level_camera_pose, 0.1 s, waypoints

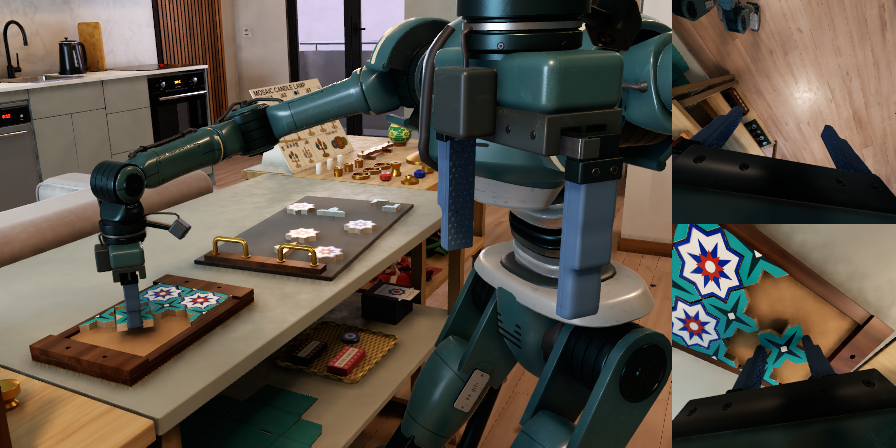R -329 432 976, -1 100 1, 32 1 -95, 49. L 100 140 382, 0 100 0, 36 0 -93, 110. Base. Camera 479, -1 29 96, 100 3 0
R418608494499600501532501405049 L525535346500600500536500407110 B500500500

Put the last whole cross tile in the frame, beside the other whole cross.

R417608495499600501532501405044
